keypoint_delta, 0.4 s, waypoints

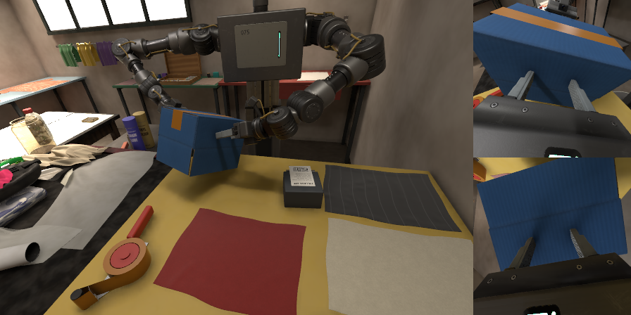R -232 348 813, 62 35 -70, 56 43 71, 70. L -62 348 679, -83 35 44, 56 43 71, 70. Base. Camera 1366, -4 54 84, 100 8 0

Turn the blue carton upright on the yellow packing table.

R494506493516458501500498495 L507505516475493476497465494 B500500500
